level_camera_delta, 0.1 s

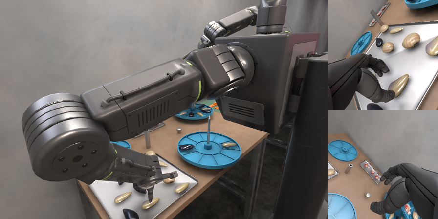R 129 153 875, 0 100 0, -78 0 62, 49, tips 13 9 104, 20 70 105, 5 70 105, -8 34 55, -18 33 50. L -82 508 502, -1 100 0, 37 0 -93, 41, tips 13 -13 105, 20 -65 105, 5 -66 105, -8 -34 55, -18 -33 50. Base. Camera 566, -2 35 94, 100 5 0

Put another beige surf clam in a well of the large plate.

R500500500500500500501t500500500i500500500m500500500r500500500l500500500 L501509499500500500501t500500500i500500500r500500500l500500500 B500500500
